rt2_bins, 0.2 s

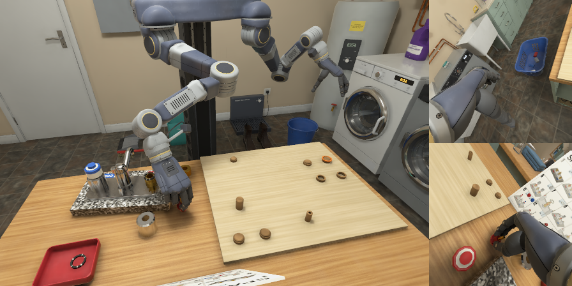R 549 -317 44, -1 0 -100, 97 23 -1, 9, tips 15 33 125, 24 57 126, 7 58 126, -10 42 56, -22 42 51. L 348 424 169, 0 0 -100, -80 -60 0, 96, tips 15 12 123, 21 -106 124, 4 -106 125, -13 -107 122, -28 -104 102. Base. Camera 1005 -417 539, -76 34 -55, 42 91 -2

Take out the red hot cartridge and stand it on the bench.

0 128 128 124 128 128 128 255 128 126 129 128 128 128 128 129 128 128 129 127 128 128 128 128 128 128 128 128 128 0 128 128 128 128 128 128 128 128 128 128 128 128 128 128 128 128 128 128
